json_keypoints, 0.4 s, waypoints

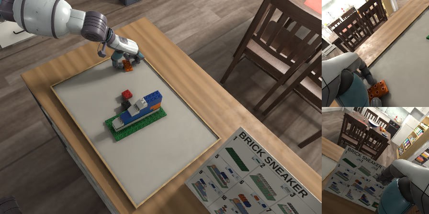R 671 -452 365, 0 0 -100, 100 0 0, 119, tips 21 -14 152, 30 130 154, 6 130 155. L 866 289 8, 0 0 -100, -97 24 0, 20, tips 24 -30 133, 25 -86 135, 8 -54 93. Base. Camera 505 -319 848, 37 36 -85, 82 -56 12
{"right": {"points": [671.0, -452.3, 484.8, 601.5, -452.3, 364.8, 740.5, -452.3, 364.8], "thumb": [21.3, -13.6, 151.9], "index": [29.9, 129.6, 153.6], "middle": [5.8, 130.3, 154.5]}, "left": {"points": [865.2, 288.3, 127.5, 846.2, 293.4, 7.4, 885.2, 283.6, 7.6], "thumb": [24.3, -29.7, 133.2], "index": [25.3, -86.2, 134.9], "middle": [8.4, -54.4, 93.0]}, "base": [0.0, 0.0, 0.000]}

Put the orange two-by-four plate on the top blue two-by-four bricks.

{"right": {"points": [671.0, -452.3, 484.7, 601.5, -452.3, 364.7, 740.5, -452.3, 364.7], "thumb": [21.2, -13.5, 151.9]}, "left": {"points": [865.2, 287.8, 126.1, 849.7, 292.0, 6.0, 881.9, 283.8, 6.2], "thumb": [24.3, -34.0, 133.2], "index": [25.9, -78.9, 135.6], "middle": [8.6, -54.5, 92.2]}}
